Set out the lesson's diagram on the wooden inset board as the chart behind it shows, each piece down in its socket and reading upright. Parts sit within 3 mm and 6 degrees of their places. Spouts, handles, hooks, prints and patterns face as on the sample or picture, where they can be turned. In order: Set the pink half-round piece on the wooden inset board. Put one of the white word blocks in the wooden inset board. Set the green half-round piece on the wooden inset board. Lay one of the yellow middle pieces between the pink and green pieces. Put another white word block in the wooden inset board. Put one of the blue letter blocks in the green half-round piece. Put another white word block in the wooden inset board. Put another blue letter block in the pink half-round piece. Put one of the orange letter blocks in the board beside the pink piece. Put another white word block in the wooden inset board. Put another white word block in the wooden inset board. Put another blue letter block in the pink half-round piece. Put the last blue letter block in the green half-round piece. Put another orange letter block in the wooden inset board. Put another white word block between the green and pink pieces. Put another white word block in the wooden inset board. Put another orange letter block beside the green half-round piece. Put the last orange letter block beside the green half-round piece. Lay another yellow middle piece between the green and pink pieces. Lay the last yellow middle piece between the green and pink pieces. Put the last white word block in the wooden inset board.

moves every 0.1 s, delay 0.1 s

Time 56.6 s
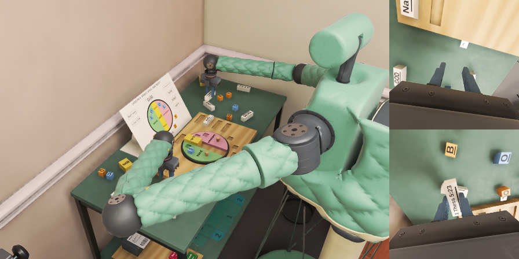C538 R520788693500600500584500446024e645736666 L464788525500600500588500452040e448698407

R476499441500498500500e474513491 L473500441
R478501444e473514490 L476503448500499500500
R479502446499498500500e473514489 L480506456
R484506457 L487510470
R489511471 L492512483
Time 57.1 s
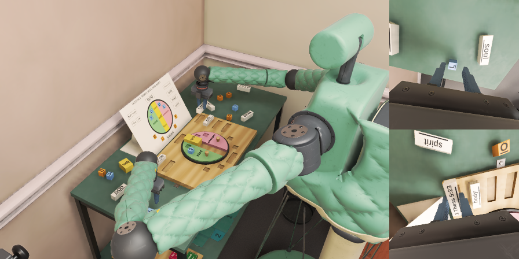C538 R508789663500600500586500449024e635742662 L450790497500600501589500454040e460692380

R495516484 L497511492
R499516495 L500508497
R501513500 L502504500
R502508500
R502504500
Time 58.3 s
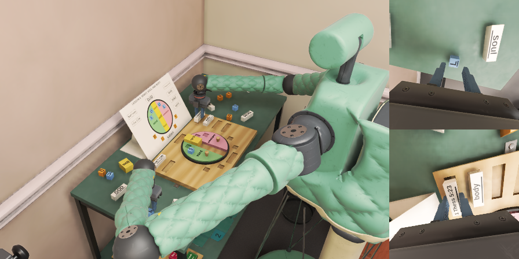C538 R505798657500600500586500449024e632747659 L448795494500600500589500454040e461693377

R502499501
hold
hold
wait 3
R501500500 L501502500500498500500
R501502501 L501507500500497500500
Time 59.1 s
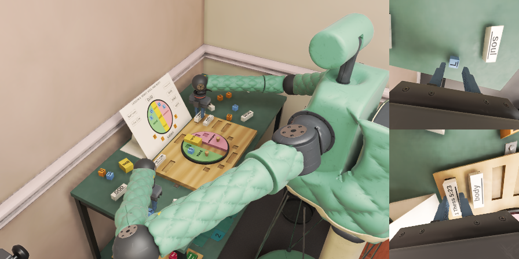C538 R505798658500600500586500449024e632747659 L449795495500600500589500454040e461693377

R501504501 L501512500500497500500
R501504500 L501515500
R501503500 L501515500
R501502500 L502513500e494504511
R502502500 L501508500
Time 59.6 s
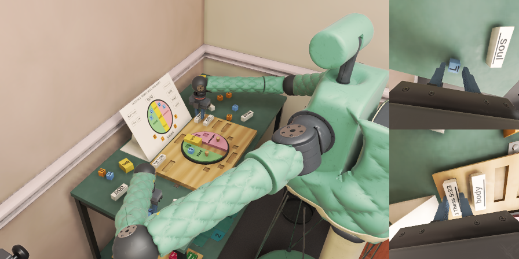C538 R505800658501600500586500449024e632748658 L449802495501600500590500457040e460695379

R502502499 L501503500
L501501499
L501499500
hold
hold
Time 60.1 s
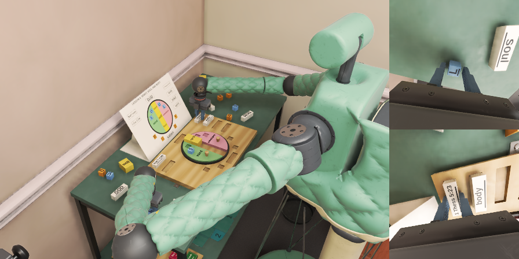C538 R506801658500600500586500449024e632749658 L449805495500600500590500457040e460695380

R501499499500500500510 L501498500500499500460
R501499499500500500508
hold
hold
hold
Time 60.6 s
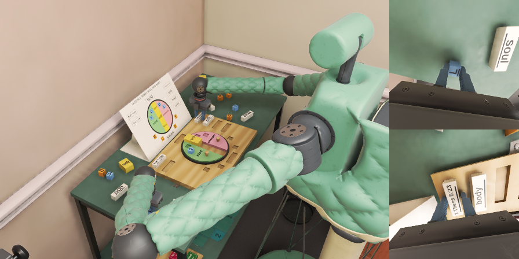C538 R505801658501600500586500449032e632749658 L448805495500600500591500458025e460695380

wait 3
R501492501 L502491500
R502484501 L502482501
R505477504 L505471507
R509476510500500501508e502489507 L510464516499501500500
R518479524500502501500e510487510 L517462531
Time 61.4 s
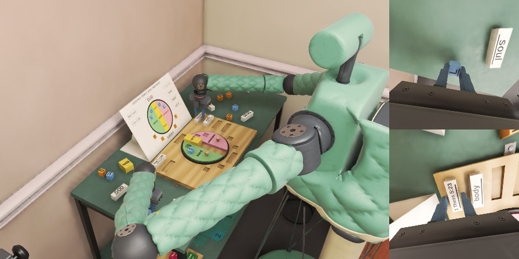C538 R506796658500600500586500449032e633747659 L449799496500600500591500458024e460694379

R527486536500503500500e518488510 L524467545500501500500
R533492545500504500500e523489509 L528477555
R536495551500505500500e526488508 L530485559500502500500
R538498552500505500500e526489507 L531493559
R539499552500505500500e525489506 L532496559500502500500
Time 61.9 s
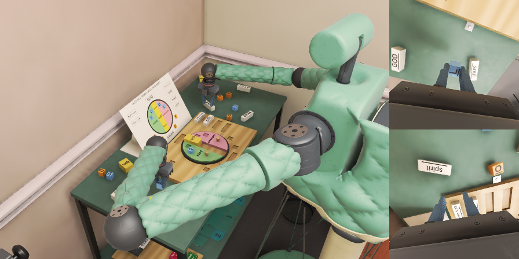C538 R520789677500600500583500444040e646740664 L461784519500600500590500456024e451695398

R539498552500505500500e523490505 L532498560
R539498552500506500500e519489505 L532498560
R538498550500505500500 L531499559501501500500
R536498549500505500500 L531498559501502500500e493511572
R532501543501504500500 L531499560e496509573
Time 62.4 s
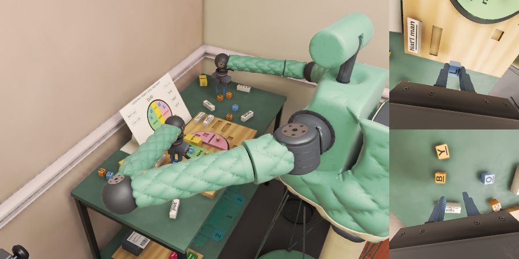C538 R540790705500600500578500437040e661733667 L478784551500600499589499454024e443702432

R527504535501503500500 L531498560500501501500
R518506523 L530499557500502500500
R512507515 L530499558501502500500
R505508505 L529499557
R502506501 L531499558501501500500
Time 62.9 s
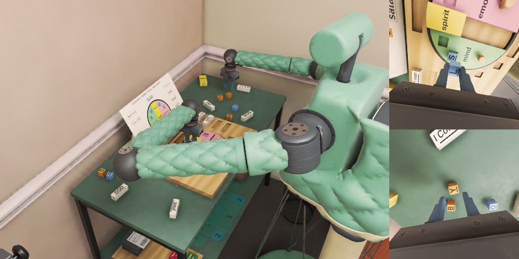C538 R552793722500600500575500433040e667730668 L494784583500600499587499451024e444707469

R500502498 L529499555e518506564
R500499498 L529500555501502500500
L523504545
L518510532
L509515517
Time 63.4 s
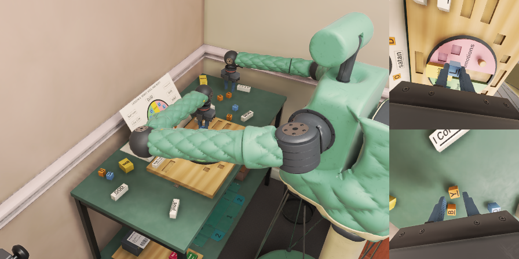C538 R553796723500600500575500433040e668731667 L510785613500600499586499449024e453710501

R500497498 L503517506
L500514499
L500509498
L501504499
hold
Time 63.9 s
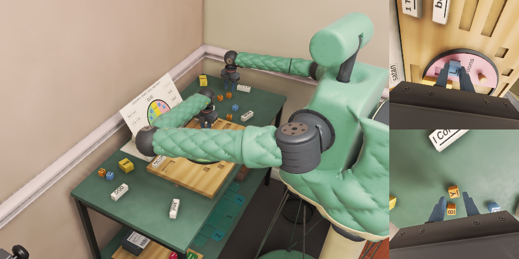C538 R553795722500600500575500433040e668731667 L512793617500600500586500449024e457715505

hold
hold
hold
hold
R499497498 L499498497
R498497497 L498498496
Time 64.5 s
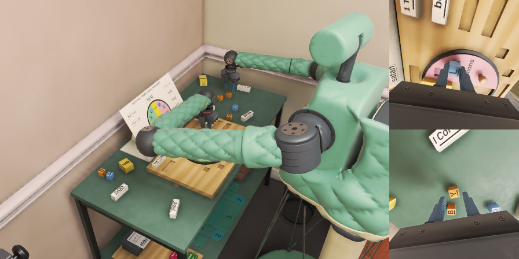C538 R553795723500600500575500433040e668731667 L513793618500600500586500449024e457715506

hold
hold
hold
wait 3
R501502499 L501500499
R501506499500499500500 L502502499
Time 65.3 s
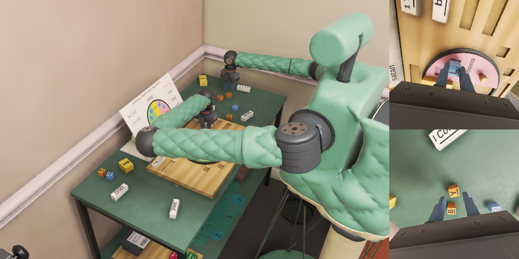C538 R552795722500600500575500433040e667731667 L512793617500600500586500449024e457715505

R501512499 L502504499
R501515499500499500500 L501504499
R501516499 L500504499
R500512499 L500503498
R500508499 L500502498
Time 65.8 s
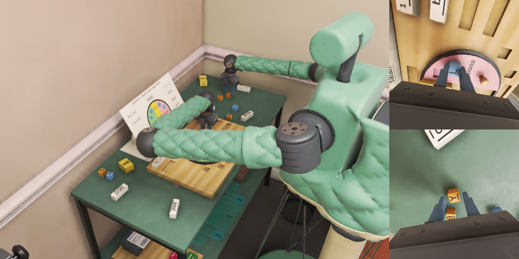C538 R553802723500600500576500434040e667734666 L512796617500600500586500449024e457716505

R500503499 L501501499
L501501499
hold
hold
hold
hold
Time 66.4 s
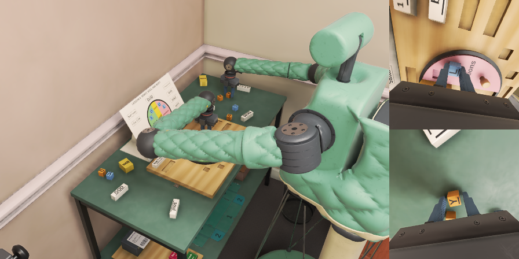C538 R553805723500600500576500434040e666735666 L513797617500600500586500449024e457717505

R501498499
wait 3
R500498499500500500460 L500500499500500501510
L500500499500500501508
hold
hold
L501498498
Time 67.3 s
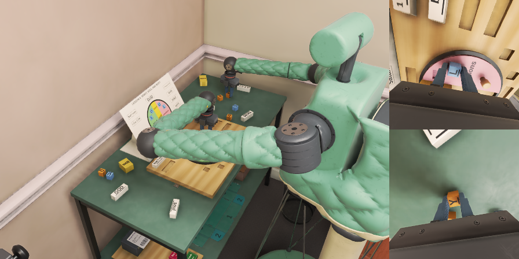C538 R553805723500600500576500434025e666735666 L513797617500600500586500449032e458717505

hold
hold
hold
R501490499 L500491499
R500482497e494495503 L500484498
R500472489 L498479493
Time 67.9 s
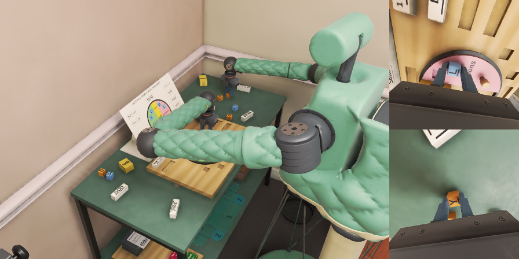C538 R553804723500600500576500434024e666735666 L513796617500600500586500449032e457717505

R499467477500499500500 L496480484500501499500
R498469461500498500500 L492484471500505499500
R497475447500497500500 L488490458500509500540
R496484437500497500500 L483495447500514500540
R496490433500497500500e503505497 L481498440500518500540
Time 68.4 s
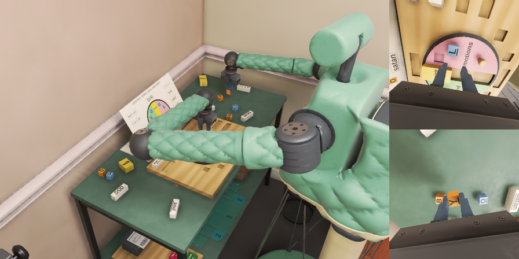C538 R552790708500600500577500436024e672730667 L509788606500600500583500444032e451712495

R496496433499496500500e499507497 L481499437499520500540
R496499434499496500500e496510496 L481499437499520500540
R496500432499497499500e493514495 L481499436499521500526
R496500431499497499500e490515495 L481499436500521500500
R496500432499496500500e488516495 L480499436500520500500
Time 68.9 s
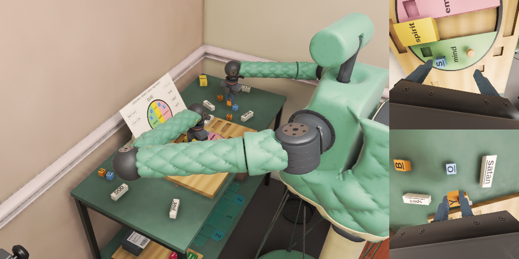C538 R549788673500600501581500441024e676733665 L499788574500600500557500418098e443705464

R496499434500496500500e486517494 L480499436499520500500
R496499433500497500500e482519493 L481499436499520500500
R496499431500497500500e479521492 L481499435499521500500
R497500435500497500500e477521492 L481499437500520499500
R497501439499497500500 L481499437500520499500
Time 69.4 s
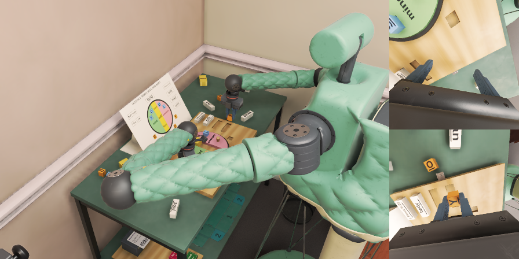C538 R546788637500600501584501446024e670741662 L488788540499600500523500403098e443698427

R497505450 L481500439499520500500e517486438
R498510463 L482500442499518501500e519485444
R500516479500499500500 L485503448499515500500
R501517493 L489507458499510500500
R501515500 L492510471500506500500
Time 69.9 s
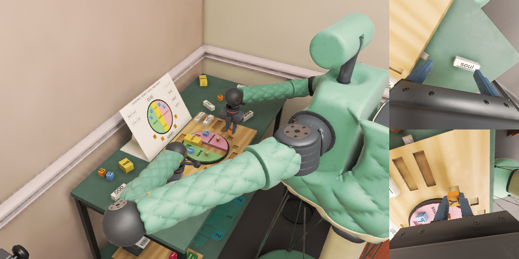C538 R545793614500600500586500449024e662750658 L477789508500600500489500401098e452690393

R501510501 L495512483
R501505501 L498511492
L500508497
L501504500
hold
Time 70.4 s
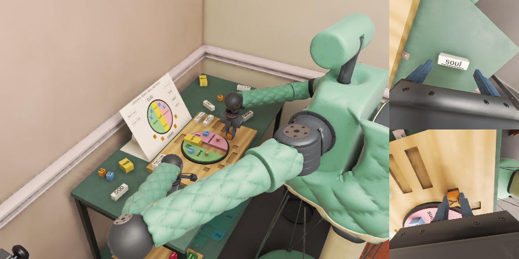C538 R544798614500600500586500449024e663752656 L474795499500600500484500401098e457691384

hold
hold
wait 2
R502500501 L502498502
L503498502
R502500501
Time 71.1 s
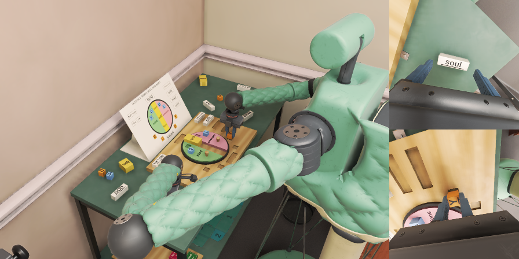C538 R545798614500600500586500450024e663752656 L474795500500600500484500401098e457691385

hold
L501499500
hold
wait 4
R502500501 L501502500500501500500
R502502501500501500500 L501507501
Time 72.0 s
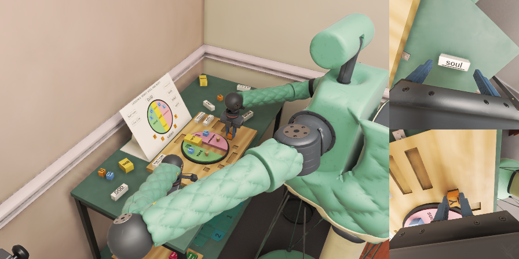C538 R545798614500600500586500450024e663752656 L475795500500600500484500401098e457691385

R502503501 L501513501499501501500
R501504501 L501516500499501501500
R501504501 L501515500500501500500
R501503501 L501512500e496504509
R501504500 L502508500e496502508
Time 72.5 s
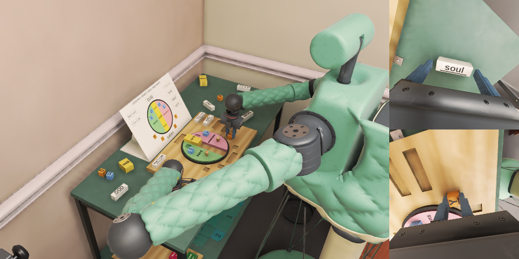C538 R545800614500600500586500449024e664753656 L474803500500600500482500402098e455694388

R502503499 L502504500
hold
L501499500
hold
hold
R501500500500500500510 L501499500500500500460
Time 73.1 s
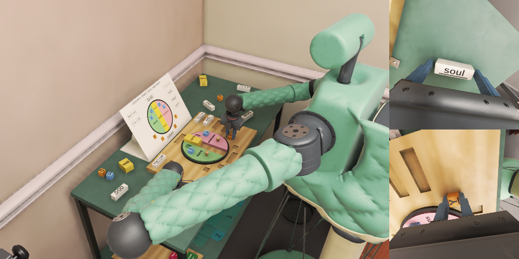C538 R545801614500600500586500449024e664753656 L475805500500600500482500402098e455694389

R501500500500500500508 L501499500500500500460
L501498500500500500460
L501498500500500501490
L502498500500500501490
L502499500500500500490
